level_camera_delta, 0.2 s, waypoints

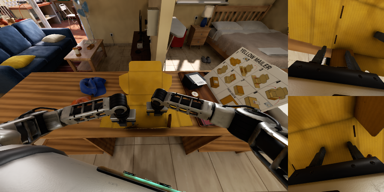R 68 532 307, 0 98 17, 100 0 2, 70. L -95 498 228, -1 100 9, 100 1 2, 59. Base. Head 14 50. Camera 1348, 0 76 65, 100 0 0

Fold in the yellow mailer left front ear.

R501511500500500500501 L480450520502488497505 B499500500 E499499
